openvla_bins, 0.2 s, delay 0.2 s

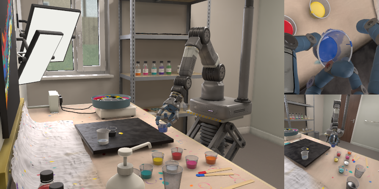R 98 131 1237, -43 82 -38, -77 -11 63, 43, tips 0 -28 123, 50 0 123, 0 29 125, 17 0 79. Camera 487, 0 -99 -17

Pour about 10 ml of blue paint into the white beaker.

160 150 137 129 115 125 58 128 128 128 128 128 128 128 128 128 128 128 128
